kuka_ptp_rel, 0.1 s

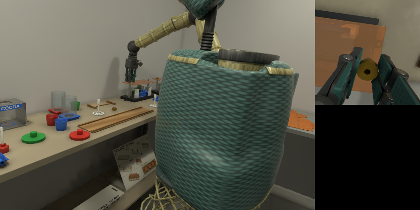R joints 141 17 24 92 -34 -56 -160, 816 -181 156, 6 1 -100, -13 99 0, 27. Torso joints 540. Base. Camera -460 670 404, 72 -64 -26, -64 -76 10

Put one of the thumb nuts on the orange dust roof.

PTP_REL {A1 -0.20, A2 0.00, A3 -0.07, A4 0.10, A5 -0.10, A6 0.30, A7 0.05}
GRIP(0.9)
